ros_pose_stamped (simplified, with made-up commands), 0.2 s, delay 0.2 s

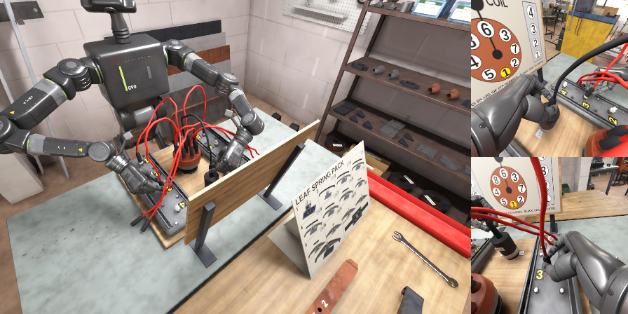R 510 -170 111, 21 66 -72, 96 -27 3, 2, tips 17 35 122, 16 60 124, 7 45 63, -10 43 56, -22 41 51. L 599 2 162, -43 -55 -71, -77 64 -3, 2, tips 18 -36 123, 16 -60 124, 7 -45 62, -11 -43 56, -22 -42 51. Base. Camera 1071 -338 764, -52 51 -68, 66 75 5
right_pose: {position: {x: 0.5097, y: -0.1700, z: 0.1108}, orientation: {x: -0.734, y: -0.566, z: -0.307, w: 0.214}}
right_gripper: {position: 0.0023}
right_thumb: {thumb_x: 0.0170, thumb_y: 0.0351, thumb_z: 0.1224}
right_index: {index_x: 0.0158, index_y: 0.0595, index_z: 0.1238}
right_middle: {middle_x: 0.0066, middle_y: 0.0452, middle_z: 0.0627}
right_ring: {ring_x: -0.0101, ring_y: 0.0435, ring_z: 0.0558}
right_little: {little_x: -0.0218, little_y: 0.0413, little_z: 0.0509}
left_pose: {position: {x: 0.5993, y: 0.0024, z: 0.1615}, orientation: {x: 0.387, y: -0.841, z: 0.174, w: 0.336}}
left_gripper: {position: 0.0019}
left_thumb: {thumb_x: 0.0181, thumb_y: -0.0358, thumb_z: 0.1230}
left_index: {index_x: 0.0164, index_y: -0.0603, index_z: 0.1240}
left_middle: {middle_x: 0.0069, middle_y: -0.0452, middle_z: 0.0624}
left_ring: {ring_x: -0.0105, ring_y: -0.0432, ring_z: 0.0556}
left_little: {little_x: -0.0221, little_y: -0.0422, little_z: 0.0507}
base: {forward: 0.0000, left: 0.0000, turn_left: 0.000}

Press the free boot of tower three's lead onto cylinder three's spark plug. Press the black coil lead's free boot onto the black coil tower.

right_pose: {position: {x: 0.5098, y: -0.1691, z: 0.1122}, orientation: {x: -0.738, y: -0.565, z: -0.299, w: 0.217}}
right_gripper: {position: 0.0000}
right_thumb: {thumb_x: 0.0201, thumb_y: 0.0651, thumb_z: 0.1080}
right_index: {index_x: 0.0219, index_y: 0.0299, index_z: 0.1085}
right_middle: {middle_x: 0.0066, middle_y: 0.0453, middle_z: 0.0628}
right_ring: {ring_x: -0.0102, ring_y: 0.0437, ring_z: 0.0555}
right_little: {little_x: -0.0214, little_y: 0.0413, little_z: 0.0510}
left_pose: {position: {x: 0.5988, y: 0.0028, z: 0.1622}, orientation: {x: 0.389, y: -0.841, z: 0.166, w: 0.337}}
left_gripper: {position: 0.0000}
left_thumb: {thumb_x: 0.0197, thumb_y: -0.0657, thumb_z: 0.1090}
left_index: {index_x: 0.0217, index_y: -0.0296, index_z: 0.1082}
left_middle: {middle_x: 0.0068, middle_y: -0.0448, middle_z: 0.0627}
left_ring: {ring_x: -0.0103, ring_y: -0.0427, ring_z: 0.0556}
left_little: {little_x: -0.0215, little_y: -0.0418, little_z: 0.0511}
base: {forward: 0.0001, left: 0.0000, turn_left: 0.000}
